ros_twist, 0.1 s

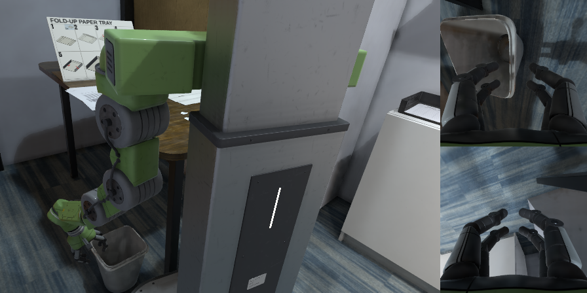R 275 -565 552, 0 0 -100, 100 -3 0, 18, tips 18 -17 147, 18 17 147, -18 17 147, -18 -17 147. L 439 273 239, 8 -33 -94, -24 91 -34, 50, tips 18 33 147, 18 -33 146, -18 -33 147, -18 33 147. Base. Camera -500 335 1182, 76 -47 -44, -47 -88 12

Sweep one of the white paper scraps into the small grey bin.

right_twist: {linear: {x: 0.000, y: 0.000, z: 0.000}, angular: {x: 0.00, y: 0.00, z: 0.00}}
right_gripper: {position: 0.018}
right_thumb: {thumb_x: 0.000, thumb_y: 0.000, thumb_z: 0.000}
right_index: {index_x: 0.000, index_y: 0.000, index_z: 0.000}
right_middle: {middle_x: 0.000, middle_y: 0.000, middle_z: 0.000}
right_ring: {ring_x: 0.000, ring_y: 0.000, ring_z: 0.000}
left_twist: {linear: {x: 0.016, y: -0.030, z: -0.109}, angular: {x: 0.00, y: 0.00, z: 0.00}}
left_gripper: {position: 0.049}
left_thumb: {thumb_x: 0.000, thumb_y: 0.000, thumb_z: 0.000}
left_index: {index_x: 0.000, index_y: 0.000, index_z: 0.000}
left_middle: {middle_x: 0.000, middle_y: 0.000, middle_z: 0.000}
left_ring: {ring_x: 0.000, ring_y: 0.000, ring_z: 0.000}
cmd_vel: {linear: {x: 0.000, y: 0.000}, angular: {z: 0.00}}
